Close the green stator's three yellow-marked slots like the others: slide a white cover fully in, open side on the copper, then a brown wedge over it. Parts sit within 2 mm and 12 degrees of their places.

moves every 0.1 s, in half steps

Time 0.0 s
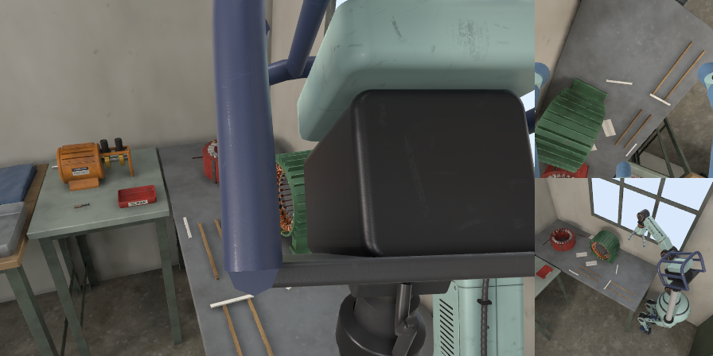C530 R559580422500600500406500466142t500418647i571541647m429541647e565560346

hold
hold
B498502498
B496505495
B495508492
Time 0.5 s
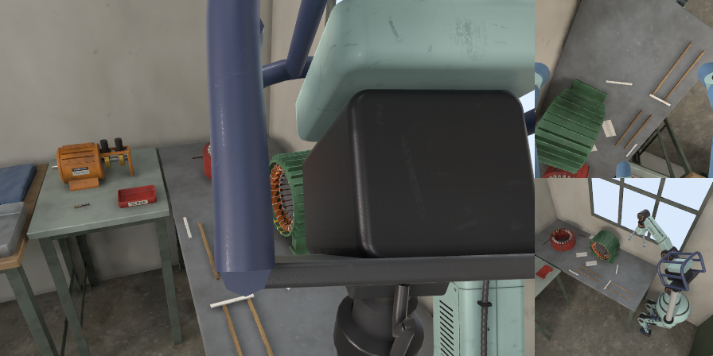C530 R559580421500600500405500467142t500418647i571541647m429541647e565560345

B493511490
B491513488
B490515485
B489518483
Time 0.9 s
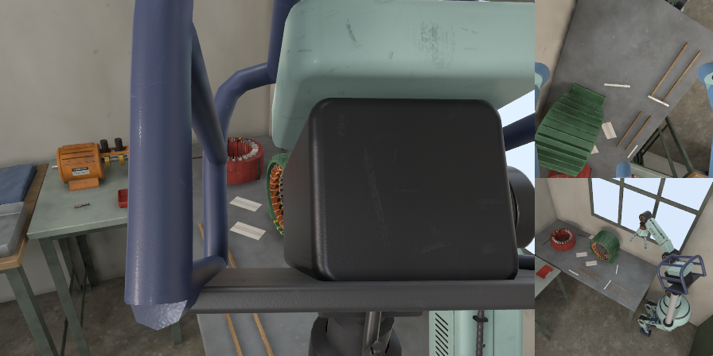C530 R559580415500600500404500471142t500418647i571541647m429541647e562560340

B487520481
B485522479
B484524476
B483527475
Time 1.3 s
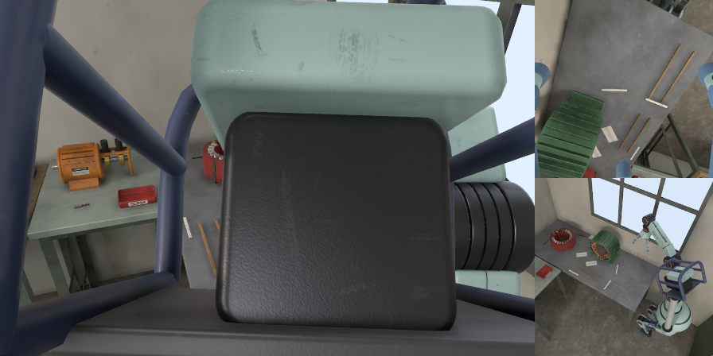C530 R559580406500600500403500478142t500418647i571541647m429541647e556560332

B482529473
B481531471
B479532469
B478533468
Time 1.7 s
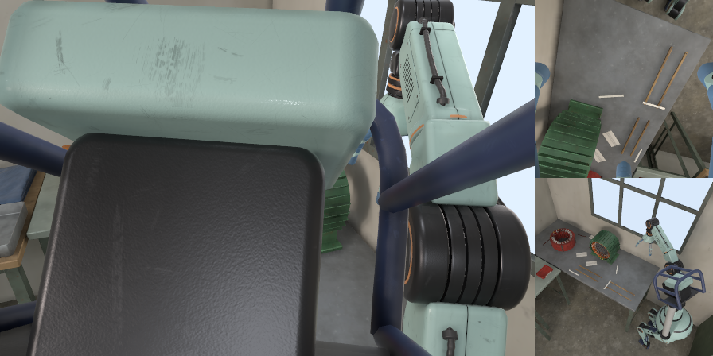C530 R556580394500600500401500486142t500418647i571541647m429541647e548560320

B478535467
B477537465
B476537465
B475539463
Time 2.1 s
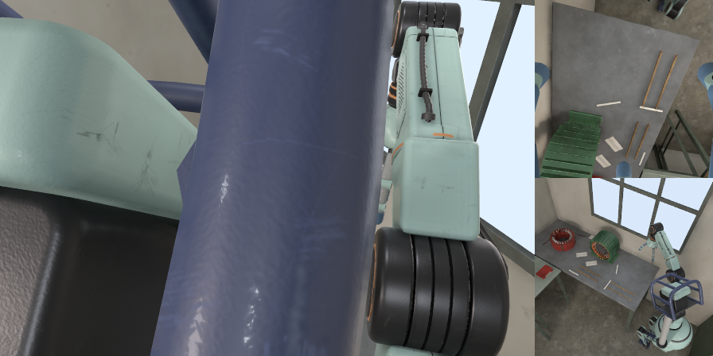C530 R553580380500600500400500497142t500418647i571541647m429541647e537560308

B475540462
B475540462
B475541461
B474541461
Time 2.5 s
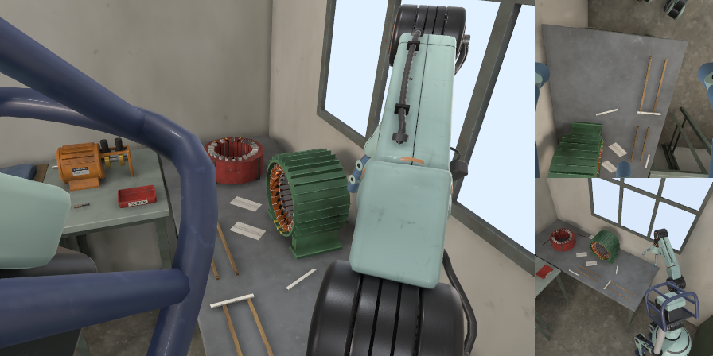C530 R547580365500600500400500509142t500418647i571541647m429541647e523560296

B474540462
B474541461
B474542461
B474541461
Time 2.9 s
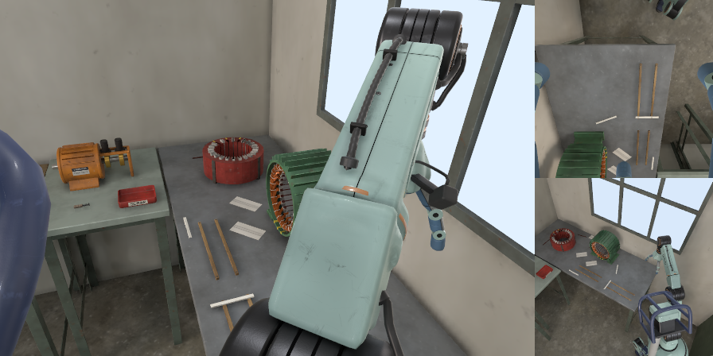C530 R540580351500600500402500520142t500418647i571541647m429541647e508560285

B474540461
B475539462
B476539464
B476538464
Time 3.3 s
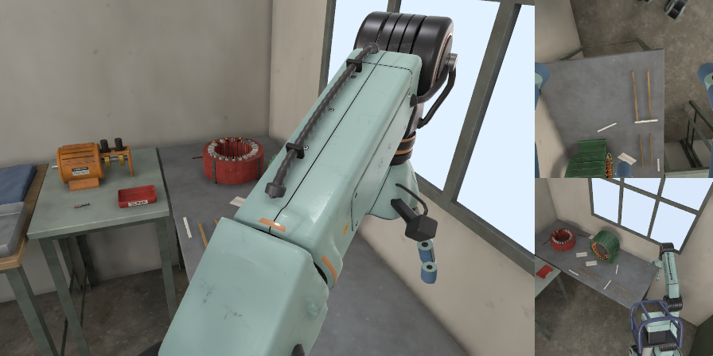C530 R531580339500600500405500531142t500418647i571541647m429541647e492560276

B477537465
B477536466
B478534468
B479532469
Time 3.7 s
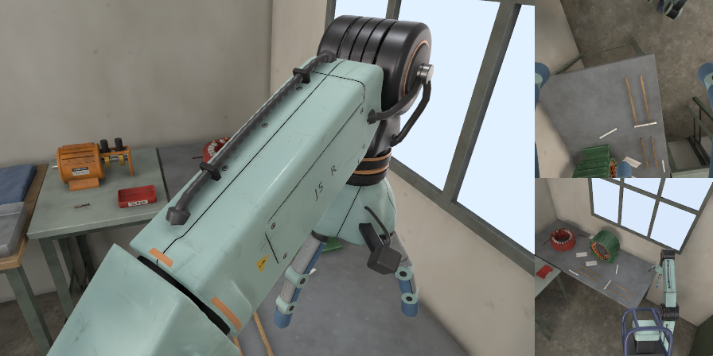C530 R522580328500600500409500540142t500418647i571541647m429541647e477560270

B481530471
B482529473
B483527475
B484525476
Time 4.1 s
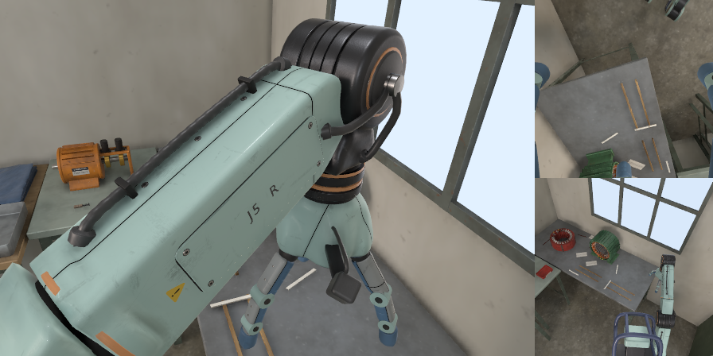C530 R514580321500600500412500548142t500418647i571541647m429541647e464560266

B485522478
B486520481
B488518483
B490515485
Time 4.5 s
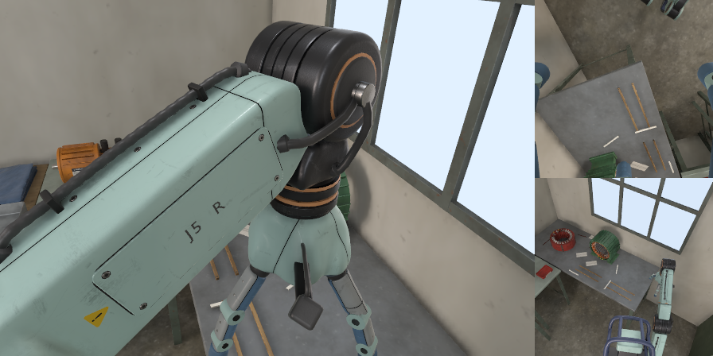C530 R509580315500600500415500553142t500418647i571541647m429541647e454560264

B492513487
B493511490
B494508492
B496505495
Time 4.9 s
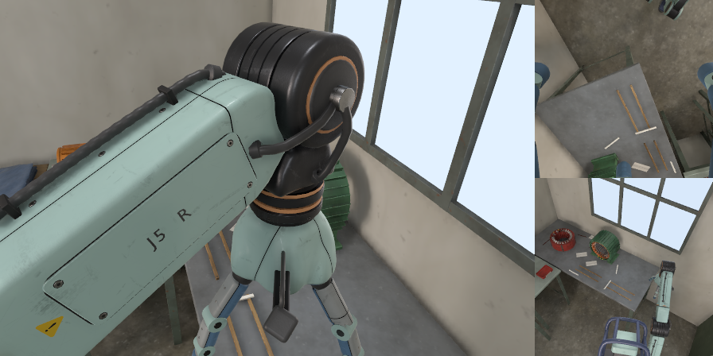C530 R505580313500600500417500555142t500418647i571541647m429541647e449560263

hold
hold
hold
hold
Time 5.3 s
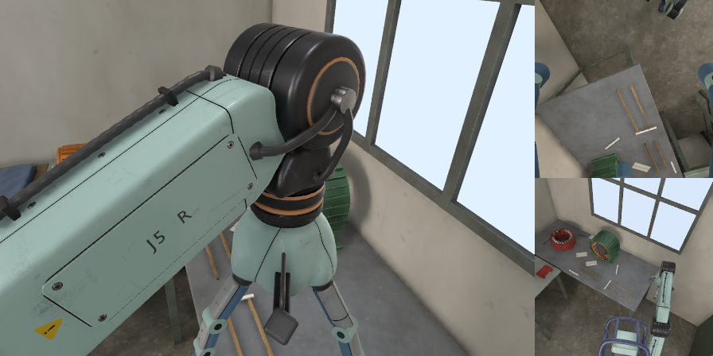C530 R506580313500600500417500555142t500418647i571541647m429541647e449560263

hold
hold
B501501500
B504503500
B507506500
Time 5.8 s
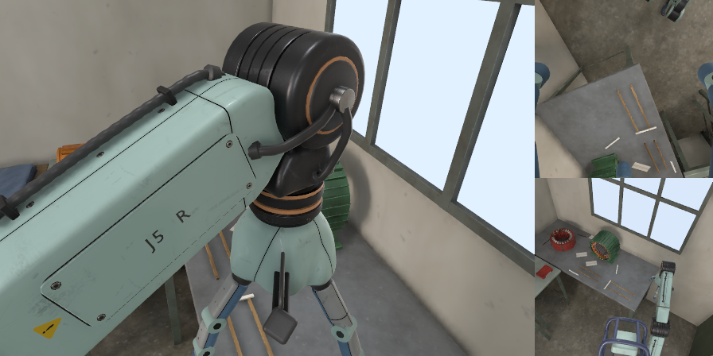C530 R506580313500600500417500555142t500418647i571541647m429541647e449560263

B510509499
B512511499
B515513499
B518515499
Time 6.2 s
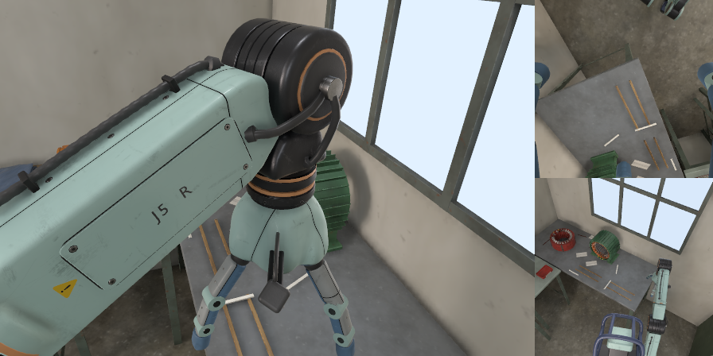C530 R505580320500600500417500555142t500418647i571541647m429541647e448560270

B520517499
B523519499
B525521499
B527524499
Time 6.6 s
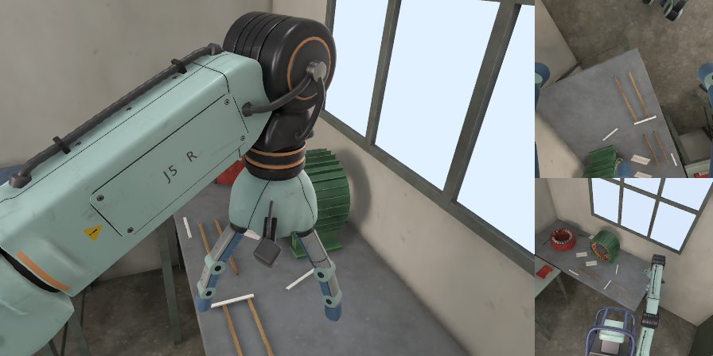C530 R503580332500600500417500556142t500418647i571541647m429541647e446560283

B529526499
B531527499
B534529498
B536530498
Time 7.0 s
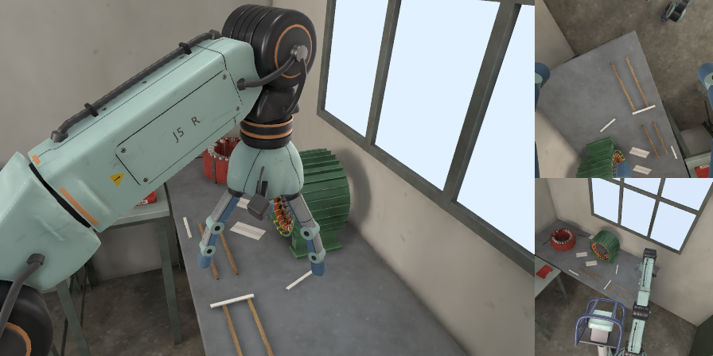C530 R501580350500600500417500556142t500418647i571541647m429541647e444560300

B537532498
B539534498
B541535498
B542536498
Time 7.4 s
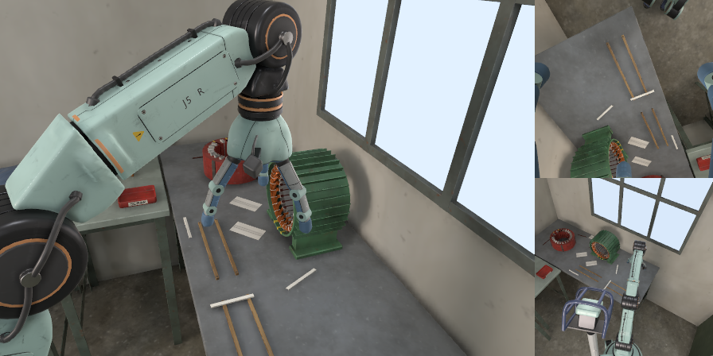C530 R499580372500600500418500557142t500418647i571541647m429541647e441560322

B543537498
B544537498
B544538498
B545539498
